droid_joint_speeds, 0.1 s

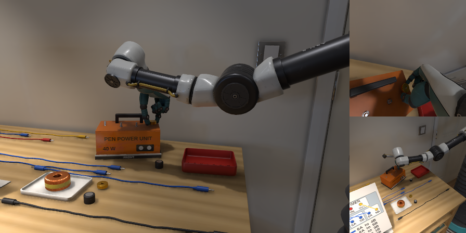R joints 59 25 42 -23 -112 103, 496 -559 928, 0 0 -100, -67 -74 0, 14, tips 14 27 124, 15 68 126, 6 44 74, -10 40 66, -21 39 59. Torso joints 322. Base. Camera 454 262 1138, -4 -97 -23, -100 3 3

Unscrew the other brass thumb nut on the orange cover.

[-0.03, 0.01, 0.07, 0.00, -0.01, -0.08, 1.00, 0.001, -0.039, -0.007, 0.000, 0.000, 0.000, 0.000, 0.000, 0.000, 0.000, 0.000, 0.000, 0.000, 0.000, 0.000, 0.000, 0.000, 0.000, 0.00]
